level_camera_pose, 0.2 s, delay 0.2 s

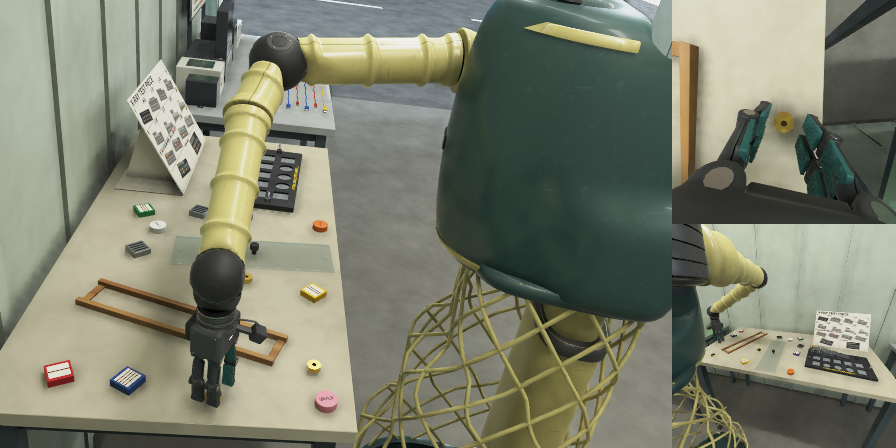R -111 796 813, 1 100 0, -31 1 -95, 44. Base. Camera 835, 6 48 87, 99 -13 0
R472699453501600500469501405044 B500500500

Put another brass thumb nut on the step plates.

R472703453500600500469500405044
